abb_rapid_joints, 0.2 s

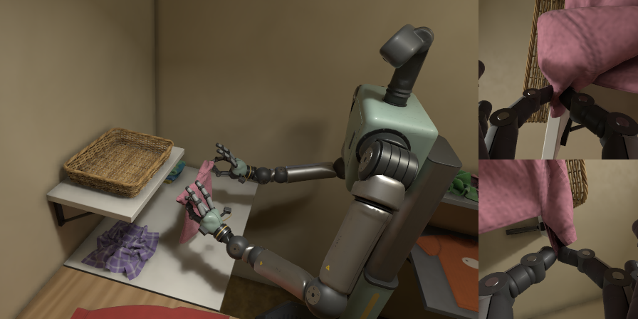R joints -8 14 -16 93 -1 23 11, 603 -128 1088, 89 38 25, -23 -9 97, 0, tips 0 -11 143, 23 78 145, 0 6 143, -23 78 145. L joints 9 36 -56 91 42 17 37, 604 145 1094, 90 -35 26, 25 -9 -96, 0, tips 0 10 143, 23 -77 145, 0 -8 147, -23 -78 145. Torso joints 935. Base. Camera 309 959 1833, 14 -83 -53, -96 -25 13
T_ROB_R: MoveAbsJ [-7.6,14.3,-16.3,93.5,-1.5,23.2,11.3], vmax, fine, tool0;
T_ROB_R: g_MoveTo 0.0;
T_ROB_R: Set_thumb [0.0,-10.8,142.7];
T_ROB_R: Set_index [23.0,77.8,145.0];
T_ROB_R: Set_middle [0.0,6.3,142.7];
T_ROB_R: Set_ring [-23.0,77.7,144.9];
T_ROB_L: MoveAbsJ [9.2,35.7,-55.7,91.4,42.2,16.5,36.7], vmax, fine, tool0;
T_ROB_L: g_MoveTo 0.0;
T_ROB_L: Set_thumb [0.0,9.6,143.2];
T_ROB_L: Set_index [23.0,-77.5,144.9];
T_ROB_L: Set_middle [0.0,-7.9,147.5];
T_ROB_L: Set_ring [-23.0,-77.8,144.8];
Set_torso [934.6];
Set_base [0.0,0.0,0.0];

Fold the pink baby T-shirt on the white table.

T_ROB_R: MoveAbsJ [-8.5,14.8,-15.8,95.4,-1.4,20.3,11.6], vmax, fine, tool0;
T_ROB_R: Set_thumb [0.0,11.7,130.4];
T_ROB_R: Set_index [23.0,77.9,144.9];
T_ROB_R: Set_middle [0.0,-24.8,122.3];
T_ROB_R: Set_ring [-23.0,77.4,145.0];
T_ROB_L: MoveAbsJ [8.8,37.3,-55.6,93.5,41.5,14.5,36.7], vmax, fine, tool0;
T_ROB_L: Set_thumb [0.0,-15.6,127.9];
T_ROB_L: Set_index [23.0,-77.6,144.8];
T_ROB_L: Set_middle [0.0,33.7,116.3];
T_ROB_L: Set_ring [-23.0,-77.8,144.7];
Set_base [-0.2,0.0,0.0];
